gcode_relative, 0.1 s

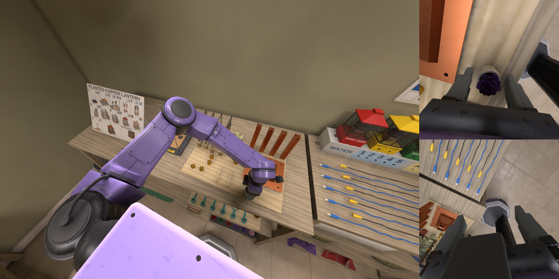R 460 -480 400, 0 0 -100, -71 -71 0, 94. L 412 -29 46, 0 0 -100, -98 -22 0, 60. Base. Head 26 50. Camera 119 34 694, 58 28 -77, 44 -90 0

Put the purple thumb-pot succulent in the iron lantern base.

T2 G91 G1 X-0.1 Y0.0 Z0.4 A0.0 B0.0 C0.0 S56.7
